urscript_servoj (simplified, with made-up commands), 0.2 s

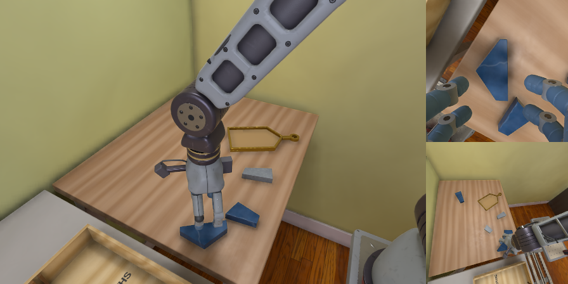R joints -5 16 127 -1 37 58, 709 38 105, 0 -1 -100, 61 -79 0, 59, tips 18 -38 146, 18 38 146, -18 38 146, -18 -38 146. Torso joints 355. Camera 531 337 550, 37 -70 -61, -88 -48 1
servoj([-0.0954, 0.2728, 2.2234, -0.0090, 0.6503, 1.0199])
rq_move(135)
set_thumb([0.018, -0.038, 0.146])
set_index([0.018, 0.038, 0.146])
set_middle([-0.018, 0.038, 0.146])
set_ring([-0.018, -0.038, 0.146])
set_torso([0.355])

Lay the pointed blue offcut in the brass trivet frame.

servoj([-0.1019, 0.2916, 2.2367, 0.0022, 0.6127, 1.1046])
rq_move(134)
